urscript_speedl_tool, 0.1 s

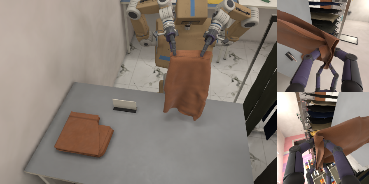R 151 683 859, 11 47 -88, 5 88 48, 1, tips 0 -25 146, 0 -7 143. L 283 684 845, -48 44 -76, -6 -88 -47, 1, tips 0 26 146, 0 8 142. Base. Camera 1177, -3 74 67, 100 4 0

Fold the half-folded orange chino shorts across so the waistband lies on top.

speedl(in_tool([0.028, -0.126, -0.106, 0.27, -0.16, -0.25]), a=5) # right
rq_move(255) # right
set_thumb([0.000, 0.000, 0.000]) # right
set_index([0.000, 0.000, 0.000]) # right
speedl(in_tool([-0.089, 0.117, -0.108, -0.35, 0.13, 0.00]), a=5) # left
rq_move(255) # left
set_thumb([0.000, 0.000, 0.000]) # left
set_index([0.000, 0.000, 0.000]) # left
set_base([0.000, 0.000, 0.00])
